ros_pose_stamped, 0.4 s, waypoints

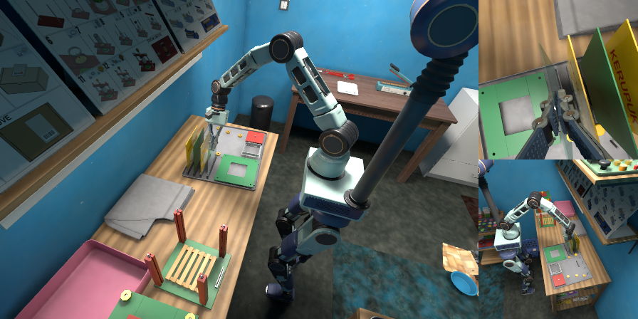R 539 -80 158, 2 35 -94, 100 8 4, 1. Base. Camera 209 768 928, 16 -71 -68, -96 -28 7
pose: {position: {x: 0.5390, y: -0.0804, z: 0.1577}, orientation: {x: -0.666, y: -0.725, z: -0.135, w: 0.113}}
gripper: {position: 0.0010}
base: {forward: 0.0000, left: 0.0000, turn_left: 0.000}

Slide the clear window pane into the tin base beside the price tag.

pose: {position: {x: 0.5372, y: -0.0803, z: 0.1800}, orientation: {x: -0.666, y: -0.725, z: -0.134, w: 0.113}}
gripper: {position: 0.0000}
base: {forward: 0.0000, left: -0.0001, turn_left: 0.000}
